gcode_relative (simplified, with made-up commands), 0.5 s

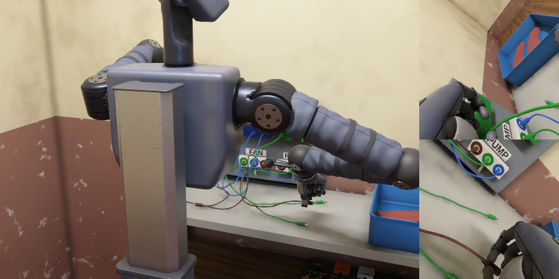R 382 -272 64, 3 -8 -100, 100 -8 4, 0, tips 19 36 106, 19 56 107, 7 45 62, -11 43 56, -22 42 51. L 589 -128 226, 25 -33 -91, 0 94 -34, 9, tips 17 -30 108, 18 -64 107, 6 -43 70, -10 -41 63, -21 -39 58. Base. Camera -971 -456 673, 90 34 -28, 35 -94 -2

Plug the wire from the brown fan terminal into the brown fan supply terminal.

T1 G91 G1 X47.0 Y42.6 Z68.0 A1.2 B-3.9 C18.7 S0.0
T2 G91 G1 X-49.9 Y50.0 Z2.1 A2.4 B4.2 C19.4 S8.2
T2 M100 (thumb) 0.4 -0.9 -1.2
T2 M100 (index) 0.1 1.0 0.1
T2 M100 (middle) 0.2 -0.8 3.2
T2 M100 (ring) 0.1 0.1 2.5
T2 M100 (little) -0.4 0.1 1.0
